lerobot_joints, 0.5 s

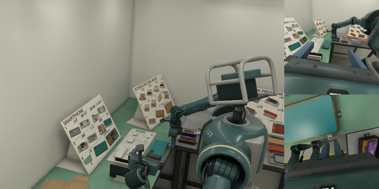R joints 70 85 -87 119 -100 76 35, 340 -385 33, -1 0 -100, 0 -100 0, 16. L joints 11 31 4 128 -69 76 -47, 346 109 255, 5 -99 -10, -99 -4 -10, 110. Torso joints 378. Base. Camera 67 1150 936, 28 -89 -36, -94 -32 6
{"right_j1.pos": 69.7, "right_j2.pos": 85.2, "right_j3.pos": -87.1, "right_j4.pos": 119.4, "right_j5.pos": -100.0, "right_j6.pos": 76.1, "right_j7.pos": 35.1, "right_grip.pos": 14, "left_j1.pos": 11.4, "left_j2.pos": 30.8, "left_j3.pos": 3.5, "left_j4.pos": 128.1, "left_j5.pos": -69.3, "left_j6.pos": 76.2, "left_j7.pos": -47.2, "left_grip.pos": 100, "t1.pos": 377.5, "forward.pos": 0.0, "left.pos": 0.0, "turn_left.pos": 0.0}

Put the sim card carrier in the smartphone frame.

{"right_j1.pos": 69.9, "right_j2.pos": 83.6, "right_j3.pos": -86.7, "right_j4.pos": 117.5, "right_j5.pos": -99.7, "right_j6.pos": 76.6, "right_j7.pos": 34.3, "right_grip.pos": 9, "left_j1.pos": 11.4, "left_j2.pos": 30.8, "left_j3.pos": 3.5, "left_j4.pos": 128.1, "left_j5.pos": -69.3, "left_j6.pos": 76.2, "left_j7.pos": -47.2, "left_grip.pos": 100, "t1.pos": 377.5, "forward.pos": 0.1, "left.pos": 0.1, "turn_left.pos": 0.0}
